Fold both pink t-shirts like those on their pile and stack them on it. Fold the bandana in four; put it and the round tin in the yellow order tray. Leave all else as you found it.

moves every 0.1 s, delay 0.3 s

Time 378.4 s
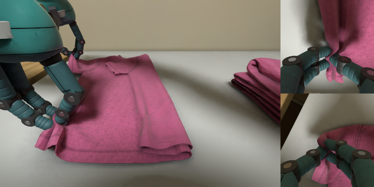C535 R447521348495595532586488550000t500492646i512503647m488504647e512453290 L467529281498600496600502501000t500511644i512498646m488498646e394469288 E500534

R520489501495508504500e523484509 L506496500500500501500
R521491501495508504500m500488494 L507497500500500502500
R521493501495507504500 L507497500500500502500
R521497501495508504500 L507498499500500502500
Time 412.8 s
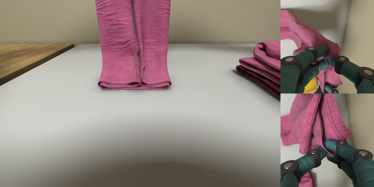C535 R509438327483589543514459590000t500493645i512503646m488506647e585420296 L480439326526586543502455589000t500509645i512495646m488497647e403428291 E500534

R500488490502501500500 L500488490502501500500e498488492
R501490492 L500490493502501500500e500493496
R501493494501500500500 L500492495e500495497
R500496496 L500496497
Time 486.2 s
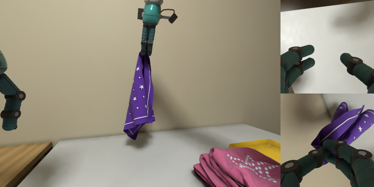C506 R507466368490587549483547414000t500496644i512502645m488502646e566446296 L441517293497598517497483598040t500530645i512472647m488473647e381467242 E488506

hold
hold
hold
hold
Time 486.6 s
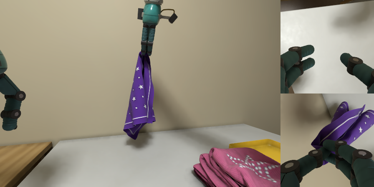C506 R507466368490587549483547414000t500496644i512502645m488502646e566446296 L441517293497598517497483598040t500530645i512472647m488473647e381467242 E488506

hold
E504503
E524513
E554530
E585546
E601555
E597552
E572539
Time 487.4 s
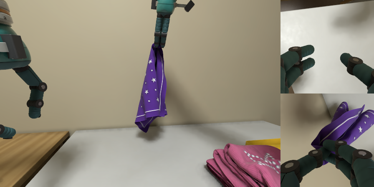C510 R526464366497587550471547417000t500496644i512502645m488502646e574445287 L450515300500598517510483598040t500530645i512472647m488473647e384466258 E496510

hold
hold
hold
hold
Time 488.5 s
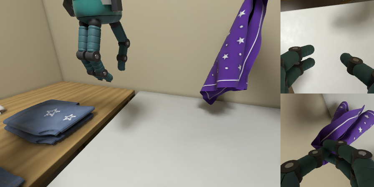C523 R579459344517587547440547435000t500496644i512502645m488502646e592440253 L484510315507598516549483586040t500530645i512472647m488473647e406461303 E520523

R488499495500506505500 L487495499
R486499494500507506500 L486494499501499501500
R484499493499508506500 L484494499
R482499493499509507500 L483494499500499501500
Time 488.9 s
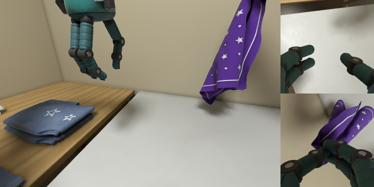C523 R576459343516587546435544439000t500496644i512502645m488502646e592439253 L480509315506599516548483586040t500530645i512472647m488473647e403460302 E520523

R479499492500510508500 L481493499500499501500
R477500491500511508500 L480492499500498501500
R476499490499511509500 L478492499500498501500
R475499490499511509500 L478493499501498501500
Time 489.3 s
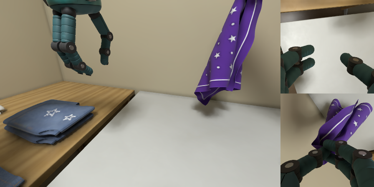C523 R569459340513589544424537447000t500496644i512502645m488502646e590439254 L474506314505598517547483586040t500530645i512472647m488473647e398457298 E520523

R475499490500512509500 L479493499501499502500
R474499489500512510500 L480493499500499502500
R475500489499512510500 L480493499500498501500
R475500489499512509500 L481493499500498501500
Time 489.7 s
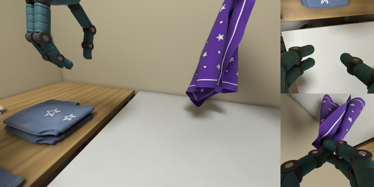C523 R559458336508590542412526461000t500496644i512502645m488501646e589439255 L464503314503598518545483588040t500530645i512472647m488473647e390454293 E520523

R473499488500512509500 L482494500501498502500
R473499488500512510500 L482495500
R474500488499513510500e496498502 L483495500500499501500
R474500488499513509500 L484495501500498501500
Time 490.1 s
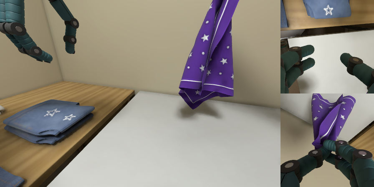C523 R547458331503591541403513478000t500496644i512502645m488501646e587440256 L456500313500598518543483589040t500530645i512472647m488473647e383451286 E520523

R473500488498512509500 L485495501501498501500
R472499488497512509500 L485495501501498501500
R472499488497512509500 L485496501
R473500488497512508500 L486497501500499502500
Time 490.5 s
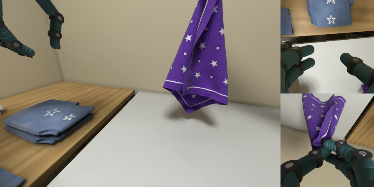C523 R535458326498591540400499496000t500496644i512502645m488501646e585439257 L448498313498598519542483589040t500530645i512472647m488473647e379449281 E520523

R472501487496513508500 L486497501501498502500
R472500487496513509500 L487496501
R471500487496512509500 L487496501500498501500
R471501486496512508500 L487496501500498501500
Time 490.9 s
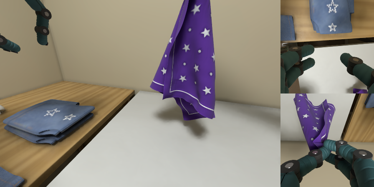C523 R523458320492592537402486514000t500496644i512502646m488501646e581439259 L442496313496598520540483590040t500530645i512472647m488473647e375447276 E520523

R471501486496512508500 L488497501501498501500
R471500486496512509500 L489497501501499501500
R472501486496512509500 L489498501501499501500
R473501487497512508500 L490498501500498501500
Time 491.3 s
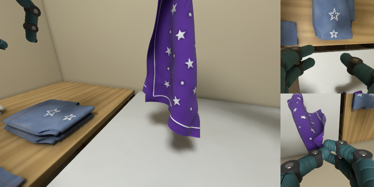C523 R510458314487593534409476533000t500496644i512502646m488501646e575439262 L436494314494598520538483591040t500530645i512472647m488473647e373445271 E520523

R475501488497511507500 L491498501500499501500
R476501488497509506500 L492498501501499501500
R479501490497508506500 L494499501501499501500
R482501491498508506500 L495499501500499501500
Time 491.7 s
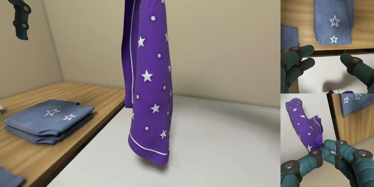C523 R498459308481593532420467550000t500496644i512503646m488501646e569439263 L431493314492597521536483592040t500530645i512472647m488473647e371443267 E520523

R485501492498507505500 L496499501500499501500
R486500493498506504500 L497499501
R488500494498505503500 L497500501
R491500496499503502500 L497500501
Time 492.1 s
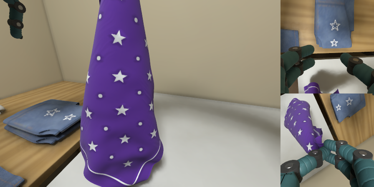C523 R489459304477592531431462561000t500496644i512503646m488501646e565439265 L428493315490597522535483592040t500530645i512472647m488473647e370442265 E520523

R495501498 L499500500500499500500
R499500499500501501500 L500500500
hold
hold
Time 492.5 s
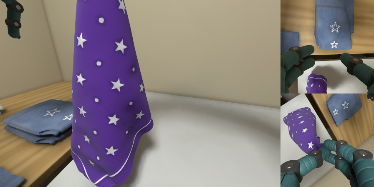C523 R483459301475592530437461567000t500496644i512503646m488501646e562439265 L427492315490597522534483592040t500530645i512472647m488473647e370442264 E520523

hold
hold
hold
hold
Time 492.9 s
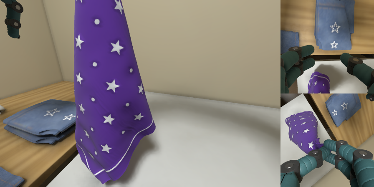C523 R483459301474592530438460567000t500496644i512503646m488501646e562439265 L427492315490597522534483593040t500530645i512472647m488473647e370442264 E520523

hold
hold
hold
hold
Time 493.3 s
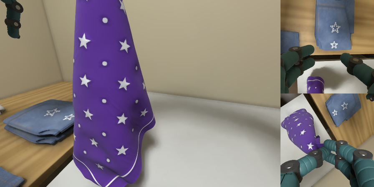C523 R483459301474592530438460567000t500496644i512503646m488501646e562439265 L427492315490597522534483593040t500530645i512472647m488473647e370442264 E520523

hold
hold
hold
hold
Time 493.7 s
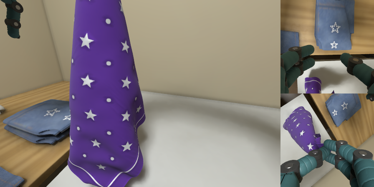C523 R483459301474592530438460567000t500496644i512503646m488501646e562439265 L427492315490597522534483593040t500530645i512472647m488473647e370442264 E520523

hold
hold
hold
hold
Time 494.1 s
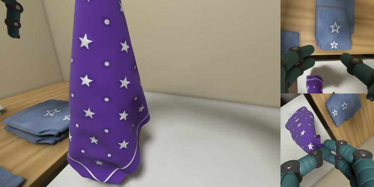C523 R483459301474592530438460567000t500496644i512503646m488501646e562439265 L427492315490597522534483593040t500530645i512472647m488473647e370442264 E520523

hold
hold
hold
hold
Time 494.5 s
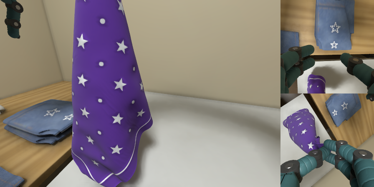C523 R483459301474592530438460567000t500496644i512503646m488501646e562439265 L427492315490597522534483593040t500530645i512472647m488473647e370442264 E520523

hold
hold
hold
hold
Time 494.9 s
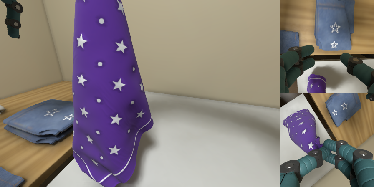C523 R483459301474592530438460567000t500496644i512503646m488501646e562439265 L427492315490597522534483593040t500530645i512472647m488473647e370442264 E520523

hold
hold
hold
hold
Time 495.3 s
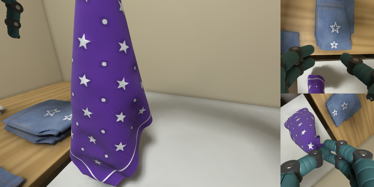C523 R483459301474592530438460567000t500496644i512503646m488501646e562439265 L427492315490597522534483593040t500530645i512472647m488473647e370442264 E520523

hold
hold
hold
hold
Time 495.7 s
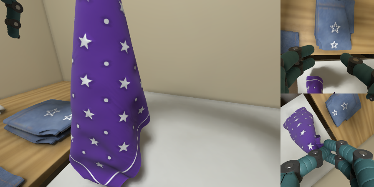C523 R483459301474592530438460567000t500496644i512503646m488501646e562439265 L427492315490597522534483593040t500530645i512472647m488473647e370442264 E520523

R500500500500499500500
R500500500500497500500e501498499
R500500500500495500500
R500500500500494500500
R501501501500494500500
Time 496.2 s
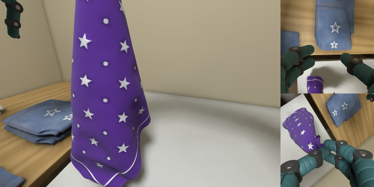C523 R483459301474592530437460566000t500496644i512503646m488501646e562439265 L427492315490597522534483593040t500530645i512472647m488473647e370442264 E520523

R501500501500493500500
R501499501500491500500
R500500500500490500500
R500501500499489501500
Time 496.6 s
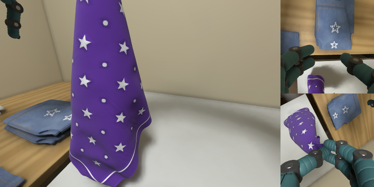C523 R483460301472592528431460560000t500496644i512503646m488501646e563440265 L427493315490597522534483593040t500530645i512472647m488473647e370442264 E520523

R501500501499488501500
R501500501500487500500
R500500500500487500500
R500500500500488500500
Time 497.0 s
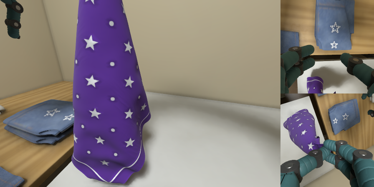C523 R483460301467592522422460549000t500496644i512502646m488501646e564442266 L427493315490597522534483593040t500530645i512472647m488473647e370442264 E520523

R501500501500488500500
R501500501500488500500
R501500501500488500500
R501500501500487500500
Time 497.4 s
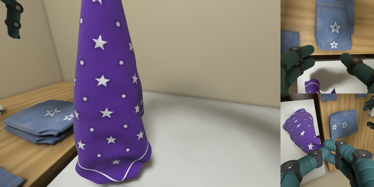C523 R483460301464592516415461534000t500496644i512502645m488502646e563444266 L427493315490597522534483593040t500530645i512472647m488473647e370442264 E520523

R500500501500487500500
R500500500500488500500
R501500500500488500500
R501500501500488501500
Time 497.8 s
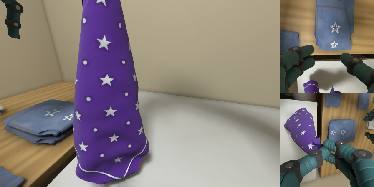C523 R484460301462592509410461517000t500496644i512502645m488502646e562445267 L427492315490597522534483593040t500530645i512472647m488473647e370442264 E520523

R500500501500488501500
R500500501500488500500
R500500501500488500500
R501500501500488500500
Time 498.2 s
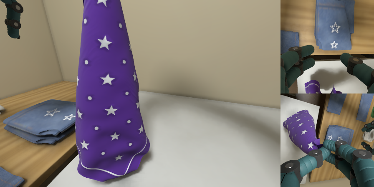C523 R484460301460592502408460501000t500496644i512502645m488502646e561446267 L427493315490597522534483593040t500530645i512472647m488473647e370442264 E520523

R501500501501488500500e495496499
R500500500501488500500e496492498
R500499500500489500500e497490498
R500500501500490500500
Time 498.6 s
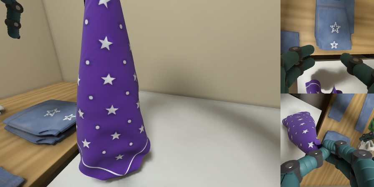C523 R484460302461592494410460484000t500496644i512501645m488502646e558447268 L427493315490597522534483593040t500530645i512472647m488473647e370442264 E520523

R500500501500492500500
R500499500500493500500
R500500500500494500500
R500500501500495500500
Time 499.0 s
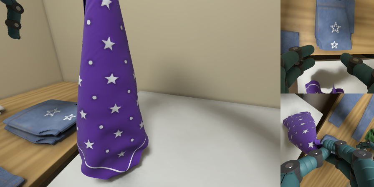C523 R484460302462592489413460470000t500496644i512501645m488502646e556444267 L427493315490597522534483593040t500530645i512472647m488473647e370442264 E520523

R500500500500496500500e499494498
R500500500
R501500500500499500500
hold
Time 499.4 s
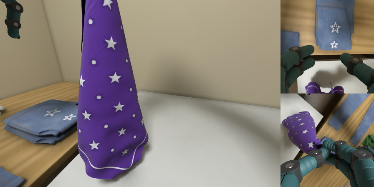C523 R484460302463592485416460463000t500496644i512501645m488502646e554444267 L427493315490597522534483593040t500530645i512472647m488473647e370442264 E520523

hold
hold
hold
hold
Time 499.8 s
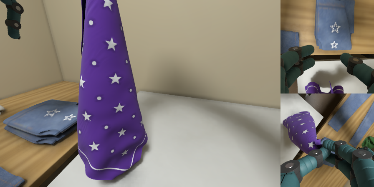C523 R484460302463592485417460462000t500496644i512501645m488502646e554442267 L427493315490597522534483593040t500530645i512472647m488473647e370442264 E520523

hold
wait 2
R502501501
R505503501
R508506501501499500500
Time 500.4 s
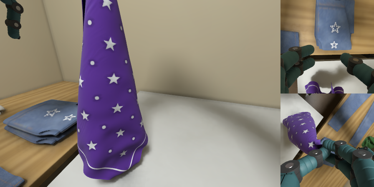C523 R484460302463592485417460462000t500496644i512501645m488502646e554442267 L427493315490597522534483593040t500530645i512472647m488473647e370442264 E520523

R509507502
R510507502501500499500
R512508503501500499500
R515510503501499499500
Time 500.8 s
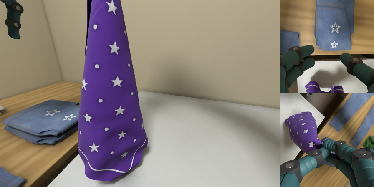C523 R487462302463592485417461461000t500496644i512501645m488502646e556444267 L427493315490597522534483593040t500530645i512472647m488473647e370442264 E520523

R516511503501499500500
R518511504501499499500e518503497
R519510505501499499500e518497496
R521510505501499499500e517500496
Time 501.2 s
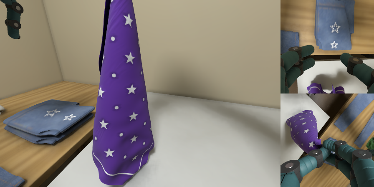C523 R492465304465593486416462460000t500497644i512501645m488502646e561446267 L427493315490597522534483593040t500530645i512472647m488473647e370442264 E520523

R521510506501499499500
R521510506501499498500
R522510507501499498500
R521509507501498498500
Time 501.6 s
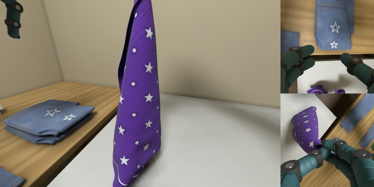C523 R501470306466593488416464459000t500497644i512501645m488502646e568447266 L427492315490597522534483593040t500530645i512472647m488473647e370442264 E520523

R522509507
R521509507501499499500
R521510507501499498500
R521511507501499498500
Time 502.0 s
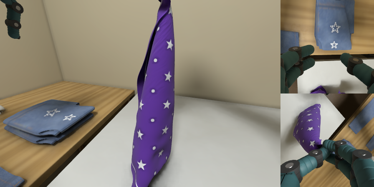C523 R510474309469594488416467457000t500497644i512501645m488502646e573450265 L427493315490597522534483593040t500530645i512472647m488473647e370442264 E520523

R520511507501499498500
R520511507501499498500
R520511507501499498500
R519512507501499498500
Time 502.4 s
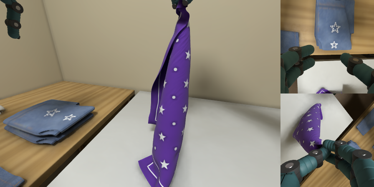C523 R520479312471595489416469455000t500497644i512501645m488502646e578452264 L427493315490597522534483593040t500530645i512472647m488473647e370442264 E520523

R519512507501499498500
R519512508502499499500
R519512508502499499500
R519513507501499498500e507502497
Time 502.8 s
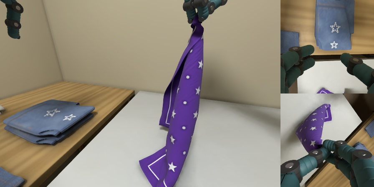C523 R528484315474596490416472454000t500497644i512501645m488502646e581455263 L427493315490597522534483593040t500530645i512472647m488473647e370442264 E520523

R518513507501499498500
R517512507501499498500
R515511507501499498500
R514510506501499499500
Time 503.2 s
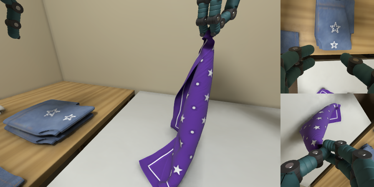C523 R537489319476597491416475452000t500497644i512501645m488502646e584457262 L427493315490597522534483593040t500530645i512472647m488473647e370442264 E520523

R512509505501499499500
R510508505501499499500
R509507504501499499500
R507506503
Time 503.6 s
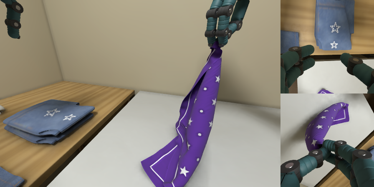C523 R544494321478597492416477451000t500497644i512501645m488502646e586458261 L427493315490597522534483593040t500530645i512472647m488473647e370442264 E520523

R505504503501500499500
R503502502
hold
hold
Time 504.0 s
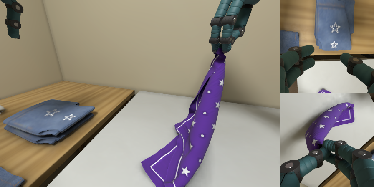C523 R547497323479597493416478450000t500497644i512501645m488502646e587460261 L427493315490597522534483593040t500530645i512472647m488473647e370442264 E520523

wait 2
R500506500499499500500e500510503 L500505501
R500518501498499501500e503531510 L501515502498500501500e502508504
R500529501498500501500e508549515 L501525502e503512504
R500530501e510552515 L500528501e503508496
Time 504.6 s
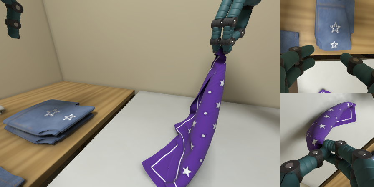C523 R548497323479598493416479450000t500497644i512501645m488502646e587460261 L427493315490597522534483593040t500530645i512472647m488473647e370442264 E520523

R500521500e508544512 L499522499e505499487
R500513498e506535511 L499516498e508492483
R500508498501500499500e505529511 L500511498502501499500e512490479
R500501500502500499500e504518509 L500504499e512489477
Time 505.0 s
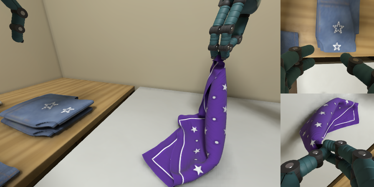C523 R548500324478597490416476451000t500497644i512501645m488502646e590470266 L427494316488597519534486593040t500530645i512472647m488473647e371437265 E520523

R500496500e503504504 L500498499502500499500e509489483
R499495499
hold
hold
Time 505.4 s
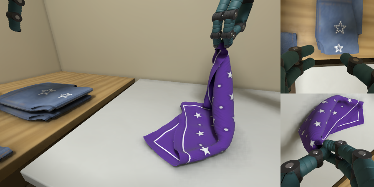C523 R548493325479598493416478450000t500497644i512501645m488502646e593471272 L428488317489597521534484592040t500530645i512472647m488473647e376422258 E520523

hold
hold
E492504
E469514
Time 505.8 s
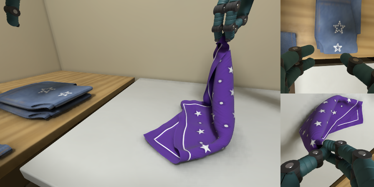C523 R548491325479598493416479450000t500497644i512501645m488502646e593469272 L428487317489597522534482592040t500530645i512472647m488473647e377420256 E520523

E441525
E425532
E431529
E456519
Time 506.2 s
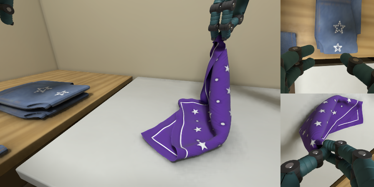C524 R544491327480598492418479447000t500497644i512501645m488502646e591469276 L424486314489597522530482594040t500530645i512472647m488473647e376420252 E518524

hold
hold
hold
hold
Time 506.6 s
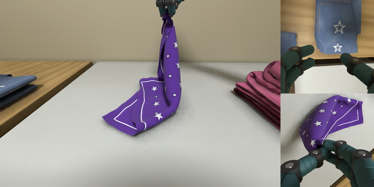C531 R515488336483598487437479426000t500497644i512501645m488502646e574466300 L403484290483597518503482598040t500530645i512472647m488473647e374417216 E502531

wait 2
R502502502
R504504505501500500500e505497499
R507506507e507495499
R508506508501500499500e508495499
